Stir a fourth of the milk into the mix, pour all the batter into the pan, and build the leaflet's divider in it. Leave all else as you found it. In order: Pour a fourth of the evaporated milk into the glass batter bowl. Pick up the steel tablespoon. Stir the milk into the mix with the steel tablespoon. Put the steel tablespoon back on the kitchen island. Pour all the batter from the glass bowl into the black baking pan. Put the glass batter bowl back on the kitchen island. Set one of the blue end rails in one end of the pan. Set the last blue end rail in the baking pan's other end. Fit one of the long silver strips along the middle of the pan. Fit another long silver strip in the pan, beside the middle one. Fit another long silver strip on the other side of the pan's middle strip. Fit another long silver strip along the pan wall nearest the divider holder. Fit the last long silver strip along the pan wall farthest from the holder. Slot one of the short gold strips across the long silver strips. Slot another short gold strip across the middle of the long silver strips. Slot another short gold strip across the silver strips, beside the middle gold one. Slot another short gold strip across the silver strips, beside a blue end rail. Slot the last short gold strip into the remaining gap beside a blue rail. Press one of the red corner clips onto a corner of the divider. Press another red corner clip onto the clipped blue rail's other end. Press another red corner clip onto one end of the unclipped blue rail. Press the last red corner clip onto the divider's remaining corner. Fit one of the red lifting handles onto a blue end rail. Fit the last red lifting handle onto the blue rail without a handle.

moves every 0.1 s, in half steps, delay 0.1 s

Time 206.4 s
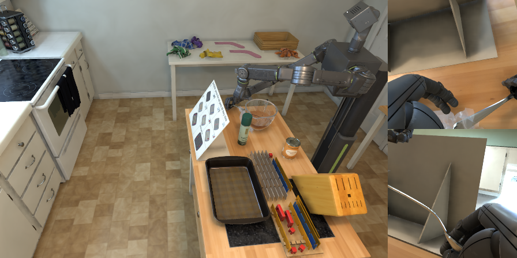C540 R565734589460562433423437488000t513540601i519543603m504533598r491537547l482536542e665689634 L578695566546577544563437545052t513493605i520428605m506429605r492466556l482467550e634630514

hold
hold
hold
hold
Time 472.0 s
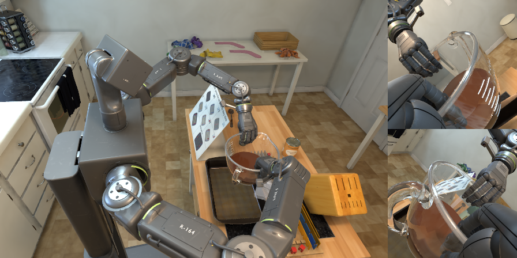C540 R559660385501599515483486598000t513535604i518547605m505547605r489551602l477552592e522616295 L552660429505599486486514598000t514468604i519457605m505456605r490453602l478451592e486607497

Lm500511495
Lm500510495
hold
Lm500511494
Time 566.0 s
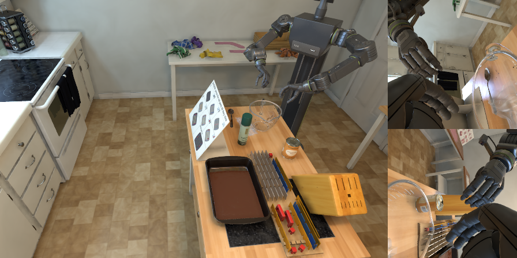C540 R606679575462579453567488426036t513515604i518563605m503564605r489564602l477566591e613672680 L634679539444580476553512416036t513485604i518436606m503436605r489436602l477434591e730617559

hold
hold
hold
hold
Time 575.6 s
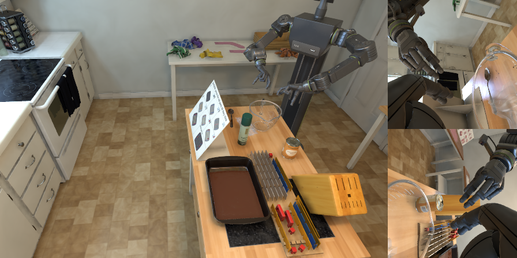C540 R606679575462579453567488426081t512491603i520587605m505589606r492534560l482532557e613672680 L634679539444580476553512416081t512510603i520411604m506410605r492466556l482468550e730617559

Rl500501497
R501496504t500505501i500499500m500498500 L502496503t500499501i500501501m500502500
R494478528t500512501i500494500m500493499 L523474500497500502500t500493501i500507501m500507500
R484452555t500516501i500490500m500488500 L550442496492500506500t500488501i500512501m500512500e565478493
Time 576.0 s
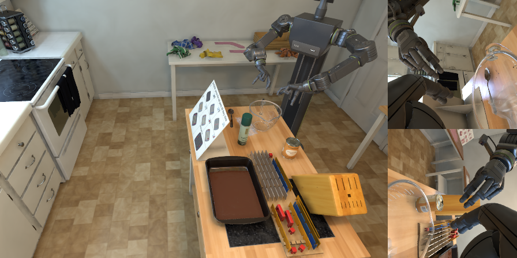C540 R606679575462579453567488426081t512491603i520586605m505589606r492534556l482533551e613672680 L634679539444580476553512416081t512510603i520412605m506410605r492466556l482468550e730617559

R477432578t500514501m500488500 L575416495490500510500t500488501i500513500m500512500e595464495
R476424587t500513500i500491499m500487500 L585404495489500511500i500511500m500512500e606468499
R476422590t500514500i500489500m500488500e461466558 L586402494489500511500i500511500m500512500e602470507
R473422589t500513500i500488500m500488500e453448567 L584406493490500510500t500496498i500512500m500512500e597478511
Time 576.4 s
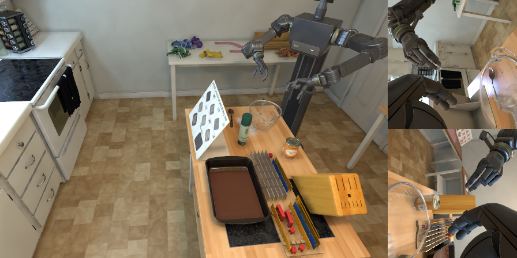C540 R603670586462579452567488426055t512507605i520575605m505576605r492534555l482533550e609669688 L644668538441575472553510416060t512497606i520426605m506424605r492466555l482468550e745611558

R470424589t500511500i500488500m500488500e454440571 L559430495t500491500i500511500m500512500e569488510
R471426586t500510500i500488500m500488500e456432574 L532462498497502502500t500489500i500512500m500512500
R479444564t500510500i500488500m500488500e469444557 L511486501t500489500i500512500m500512500
R488468537t500502500i500495500m500495500 Lt500490500m500511500
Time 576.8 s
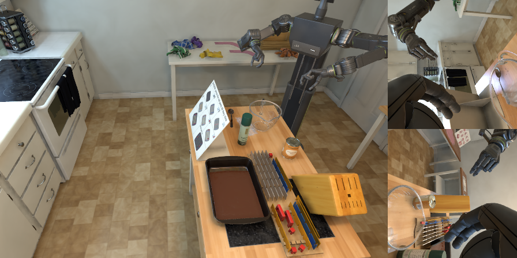C540 R598657600461579452567488426027t512521605i520560605m505561605r492534555l482533550e601661701 L655655536437571468553509415038t512490605i520439606m506439606r492466555l482468550e758608560

R497488515502500499500t501513496i499493498m500493498r500500499l501500498 Lt500489500i500506500m500506500
R501496504t500502500i500496500m500497500r500501500l501500500 Lt500489500i500503500m500504500
Rt501508498i500495499m500496499r500500499l500500499 Lt500497499i500503499m500503499
Rt502518492i499490497m500490496r500500498l500500499 Lt501486495i499509497m499509496r500500498l500499499
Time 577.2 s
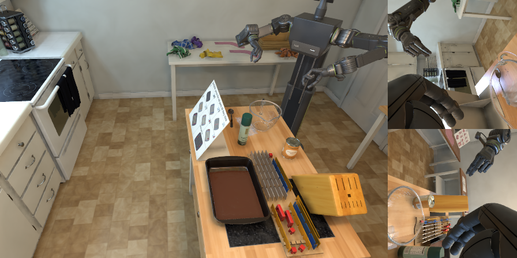C540 R597653605462580453567488426007t513532603i519551605m505552604r492534555l482533549e599656705 L655655536437571469552508415017t512478605i520449606m506448606r492466555l482468550e759608560

Rt500498500i501500500m501500500r500500501l500499500 Lt500496500i500501500m500501500r500499500l501500500
Rt501508497i499495499m500495498r500500499l500500499 Lt501490498i499504499m499504499r500500499
Rt499489504i501503502m500504503r500500502l500500501 Lt502482493i499507497m499507497r500500498l500500498
Rr500500501 Lt500502501i501497501m500497501r500500501l500500501
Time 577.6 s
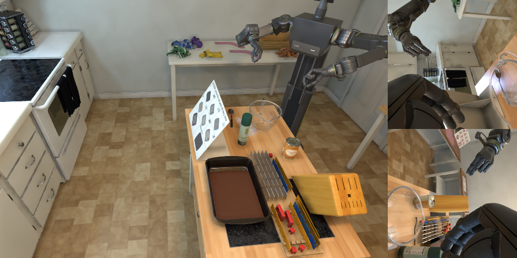C540 R597653605462580453567489426000t513536602i520548604m506548603r492534555l482533549e599656705 L655655536437571469552508415004t513469603i519453605m505453604r492466555l482467550e759608560

Rm500503502 Lr500500501l500500501 B500499501
B501495507
B502489518
B504481531
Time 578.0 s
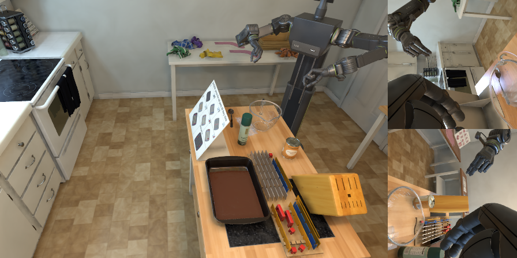C540 R597653604462580453567489427008t512529604i520550606m505550605r492534556l482533550e598656704 L656655536437571468553509415007t513470604i520451605m505451605r492466555l482467550e759608561

B506473543
B508467554
B510462562
B511457569
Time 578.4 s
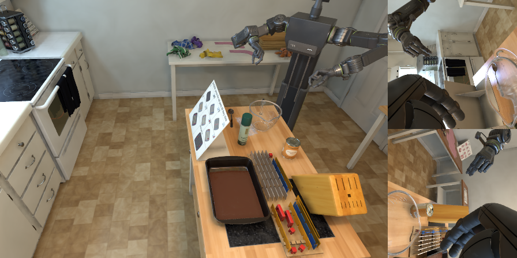C540 R598653595468580449576489436009t512529604i520550606m505550605r492534556l482533550e587656695 L665655535442571461563509422009t513471604i520450606m505450605r492466555l482467550e764608572

B511454574
B512453576
B512453576
B512454575
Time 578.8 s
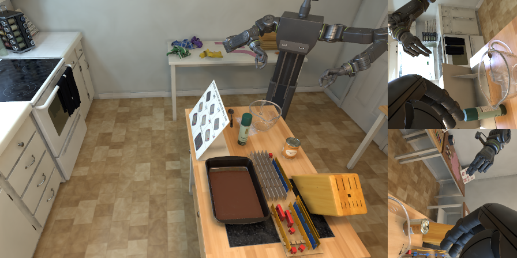C540 R602653580480580443588489453009t512529604i520550606m505550605r492534556l482533550e569656675 L680655535452571449578509438009t513471604i520450606m505450605r492466555l482467550e769609593

B511456572
B510460565
B509465557
B507470548
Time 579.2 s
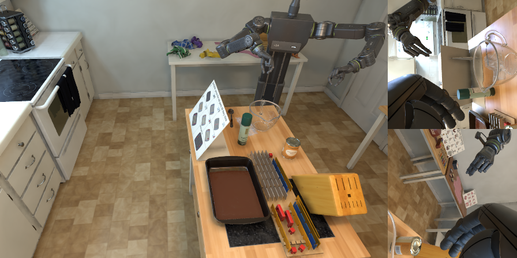C540 R608653566493580440596488473009t512529604i520550606m505550605r492534556l482533550e557656651 L694655539464571440589508456009t513471604i520450606m505450605r492466555l482467550e770609614

B505477537
B503485525
B502493512
B500496503
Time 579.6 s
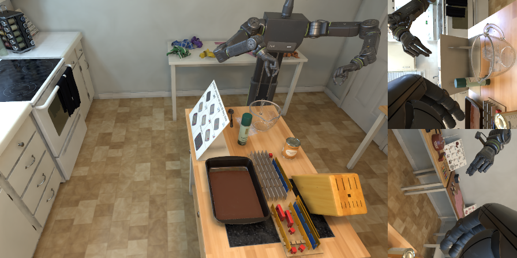C540 R613653559500580440598488485009t512529604i520550606m505550605r492534556l482533550e553656638 L702655542471571436594508467009t513471604i520450606m505450605r492466555l482467550e768608626

B500494501
B500489503
B500484504
B499479505
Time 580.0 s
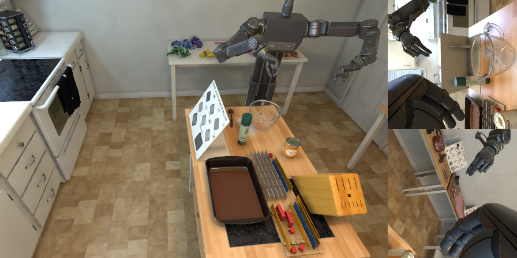C540 R614652558500580440598489486009t512529604i520550606m505550605r492534556l482533550e550656637 L702655543471571436594509468009t513471604i520450606m505450605r492466555l482467550e766608627

B499474507
B499468509
B499464510
B499460511
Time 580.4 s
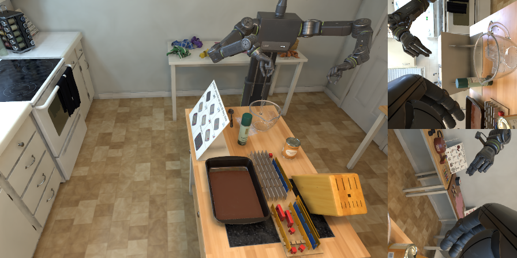C540 R604653559502580440599489488009t512529604i520550606m505550605r492534556l482533550e540656636 L693655545473571435595509469009t513471604i520450606m505450605r492466555l482467550e756608630

B500455512
B500451513
B499448514
B499445515
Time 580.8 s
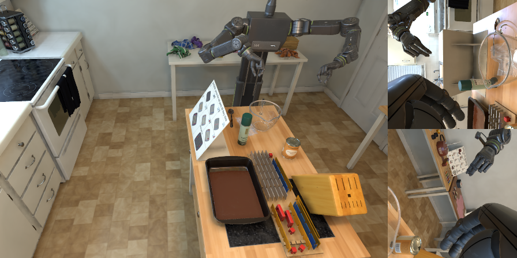C540 R591653558504580440599489491009t512529604i520550606m505550605r492534556l482533550e524656633 L680655547475571434596509473009t513471604i520450606m505450605r492466555l482467550e740608635

B499441516
B499438517
B499436518
B500435518
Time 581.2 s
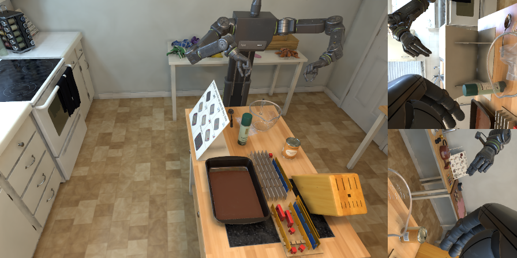C540 R572653557507580440599489496009t512529604i520550606m505550605r492534556l482533550e502656629 L662655551478571433597509477009t513471604i520450606m505450605r492466555l482467550e718608641

B500433518
B499431518
B499431519
B499431519
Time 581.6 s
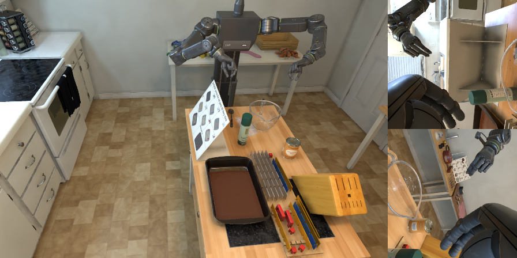C540 R551653554510580440599489501009t512529604i520550606m505550605r492534556l482533550e477656622 L641655553482571432598509483009t513471604i520450606m505450605r492466555l482467550e692608646

B499430519
B499430519
B500432519
B500433518
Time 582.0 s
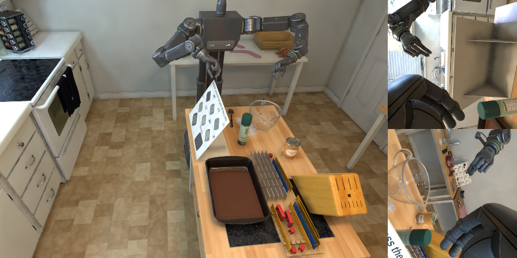C540 R529653551513580441599489507009t512529604i520550606m505550605r492534556l482533550e452656614 L619655555486571431599508489009t513471604i520450606m505450605r492466555l482467550e664608651

B499435518
B499437517
B499439516
B499442516
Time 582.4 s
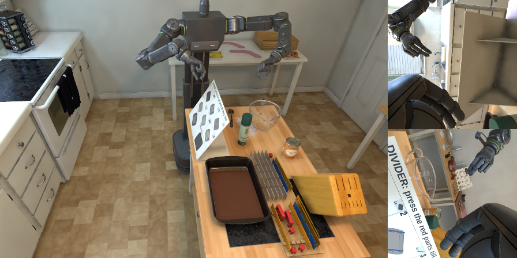C540 R509653546517580442599488512009t512529604i520550606m505550605r492534556l482533550e428656605 L598655554490571431599508494009t513471604i520450606m505450605r492466555l482467550e639608653

B499445515
B499448514
B499452513
B500456512
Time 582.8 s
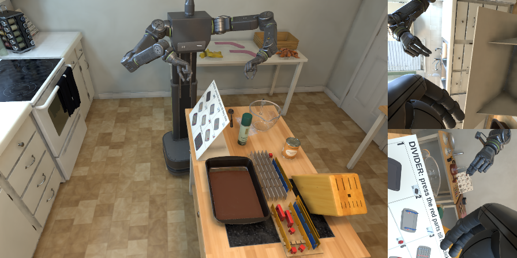C540 R492653541519580443598488517009t512529604i520550606m505550605r492534556l482533550e408656596 L581655554493571430600508498009t513471604i520450606m505450605r492466555l482467550e617608654

B500460511
B499465510
B499470508
B500474507
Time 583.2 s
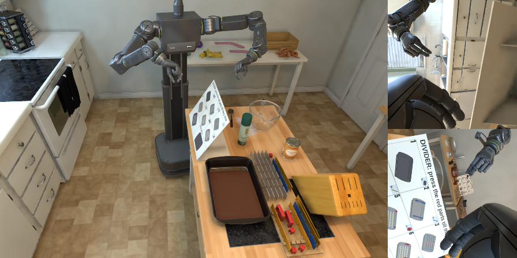C540 R479653537521580443597488520009t512529604i520550606m505550605r492534556l482533550e394656590 L568655552495571430600508502009t513471604i520450606m505450605r492466555l482467550e601608654

B500479506
B499485504
B499490503
hold
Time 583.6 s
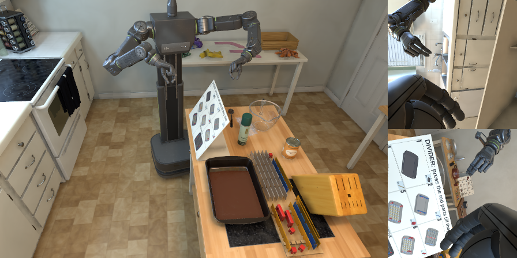C540 R473653534522580444597488522009t512529604i520550606m505550605r492534556l482533550e387656586 L561655552497571430600508504009t513471604i520450606m505450605r492466555l482467550e592608654

B500496502
B498490504
B495481509
B492472514
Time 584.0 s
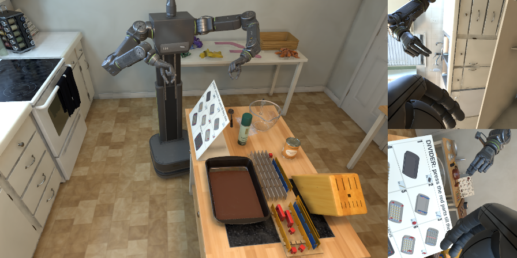C540 R473653534522580444597489523009t512529604i520550606m505550605r492534556l482533550e385656585 L561655552497571430600509504009t513471604i520450606m505450605r492466555l482467550e589608654

B490463518
B489455522
B488448525
B486443528
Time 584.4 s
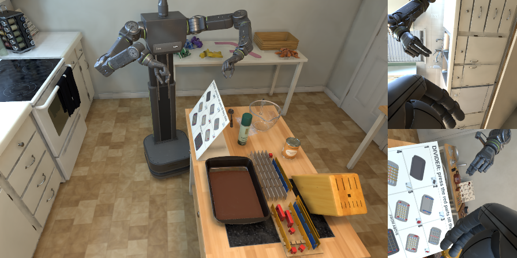C540 R463653534525580445595489528009t512529604i520550606m505550605r492534556l482533550e374656580 L551654557501571430599508509009t513471604i520450606m505450605r492466555l482467550e575608660

B485440530
B485437531
B485435531
B484435531
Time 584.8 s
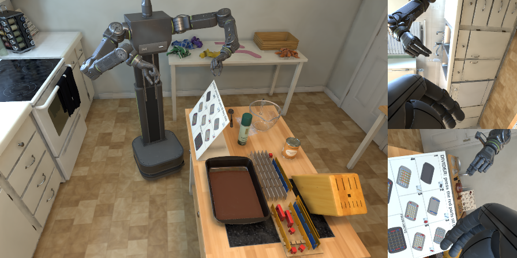C540 R450653532530580448593489536009t512529604i520550606m505550605r492534556l482533550e357656570 L535655562507571430598509518009t513471604i520450606m505450605r492466555l482467550e550608668

B484437531
B485440530
B487444527
B488450524
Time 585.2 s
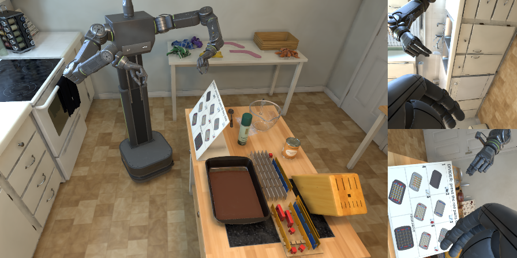C540 R435653529535580451589488544009t512529604i520550606m505550605r492534556l482533550e340656558 L517654567513571431596508527009t513471604i520450606m505450605r492466555l482467550e523608673

B489456522
B491464518
B493472514
B495481509
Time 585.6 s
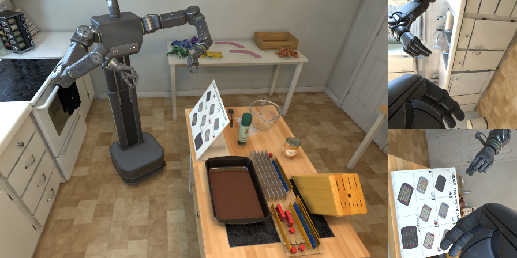C540 R425653526538580453586488550009t512529604i520550606m505550605r492534556l482533550e328656549 L504655569518571432594508534009t513471604i520450606m505450605r492466555l482467550e503609676

B497490505
hold
hold
hold
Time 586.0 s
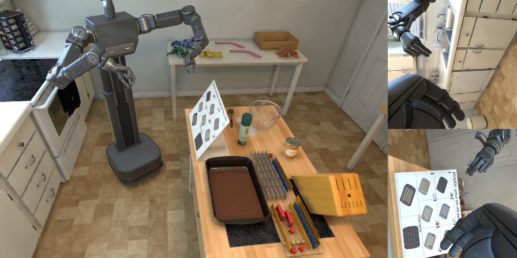C540 R423653525539580454585488552009t512529604i520550606m505550605r492534556l482533550e325656546 L501654570519571432593508535009t513471604i520450606m505450605r492466555l482467550e497609676

hold
hold
hold
hold
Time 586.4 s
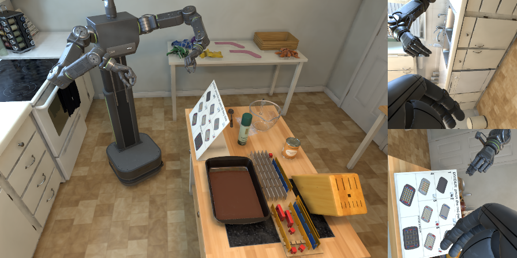C540 R424653525539580454585489552009t512529604i520550606m505550605r492534556l482533550e325656546 L502655570519571432593509535009t513471604i520450606m505450605r492466555l482467550e498608676

hold
hold
hold
hold
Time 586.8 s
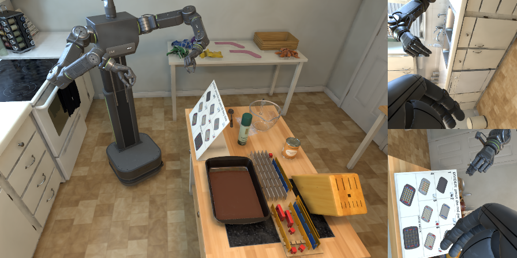C540 R423653525539580454585489552009t512529604i520550606m505550605r492534556l482533550e325656546 L502655570519571432593509535009t513471604i520450606m505450605r492466555l482467550e498608676

hold
hold
hold
hold
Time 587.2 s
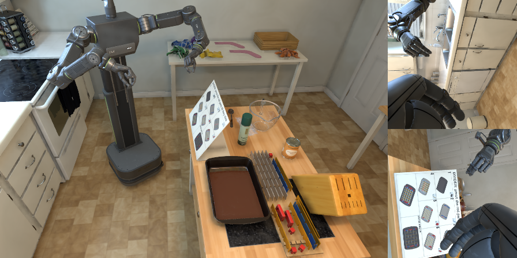C540 R423653525539580454585489552009t512529604i520550606m505550605r492534556l482533550e325656546 L501655570519571432593508535009t513471604i520450606m505450605r492466555l482467550e498608676

hold
hold
hold
hold
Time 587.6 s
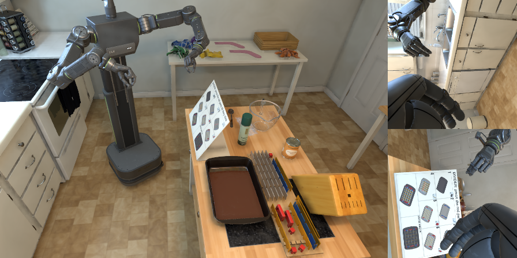C540 R423653525539580454585489552009t512529604i520550606m505550605r492534556l482533550e325656546 L502655570519571432593509535009t513471604i520450606m505450605r492466555l482467550e498608676

hold
hold
hold
hold
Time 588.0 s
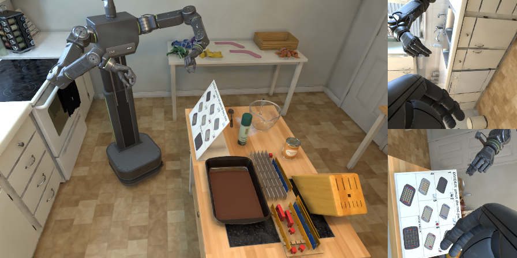C540 R423653525539580454585489552009t512529604i520550606m505550605r492534556l482533550e325656546 L501655570519571432593508535009t513471604i520450606m505450605r492466555l482467550e498608676

hold
hold
hold
hold
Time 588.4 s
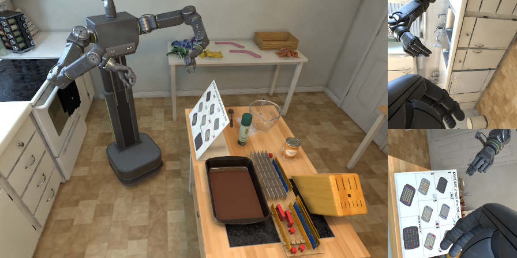C540 R423653525539580454585489552009t512529604i520550606m505550605r492534556l482533550e325656546 L501655570519571432593508535009t513471604i520450606m505450605r492466555l482467550e498608676

hold
hold
hold
hold
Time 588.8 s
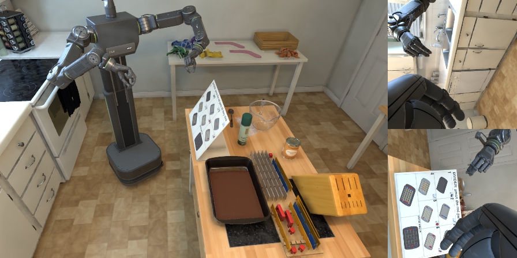C540 R423653525539580454585489552009t512529604i520550606m505550605r492534556l482533550e325656546 L501655570519571432593508535009t513471604i520450606m505450605r492466555l482467550e498608676

hold
hold
hold
hold
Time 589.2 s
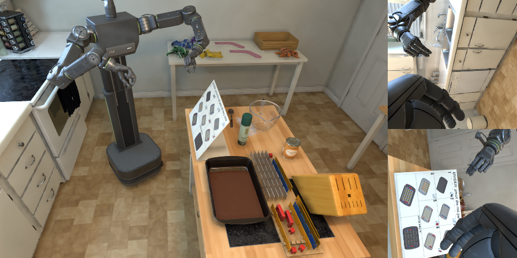C540 R423653525539580454585489552009t512529604i520550606m505550605r492534556l482533550e325656546 L501655570519571432593508535009t513471604i520450606m505450605r492466555l482467550e498608676

hold
hold
hold
hold
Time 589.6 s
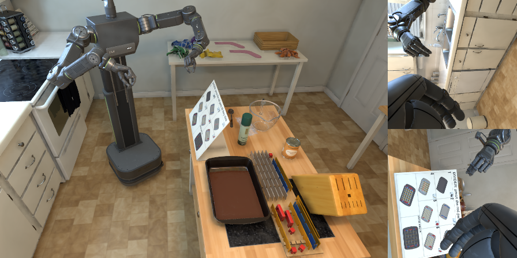C540 R423653525539580454585489552009t512529604i520550606m505550605r492534556l482533550e325656546 L501655570519571432593508535009t513471604i520450606m505450605r492466555l482467550e498608676

hold
hold
hold
hold
